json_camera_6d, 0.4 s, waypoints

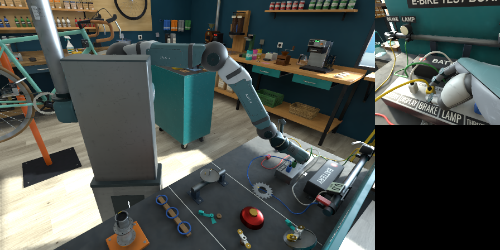R 495 151 843, 48 45 75, 61 44 -65, 3, tips 19 33 124, 26 57 124, 7 45 63. Base. Camera 597, 2 -87 -49
{"arm": {"position": [0.495, 0.151, 0.843], "rotation": [0.626, -0.777, 0.063, 0.615, 0.442, -0.653], "gripper": 0.003, "thumb": [0.019, 0.033, 0.124], "index": [0.026, 0.057, 0.124], "middle": [0.007, 0.045, 0.063]}, "base": [0.000, 0.000, 0.000]}

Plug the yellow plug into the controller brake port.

{"arm": {"position": [0.495, 0.155, 0.845], "rotation": [0.670, -0.743, -0.006, 0.568, 0.518, -0.640], "gripper": 0.000, "thumb": [0.018, 0.058, 0.115], "index": [0.020, 0.037, 0.115], "middle": [0.007, 0.044, 0.063]}, "base": [0.000, 0.000, -0.001]}
